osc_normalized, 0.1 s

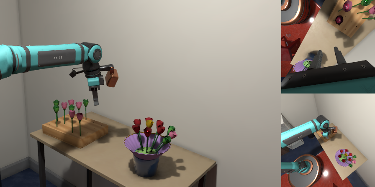R 567 -123 264, 15 -6 -99, 82 56 10, 39. Base. Camera -539 -761 735, 88 34 -32, 38 -93 6

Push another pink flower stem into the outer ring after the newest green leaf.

[0.029, 0.123, -0.061, -0.030, 0.015, -0.023, 0.29, 0.000, 0.000, 0.000]
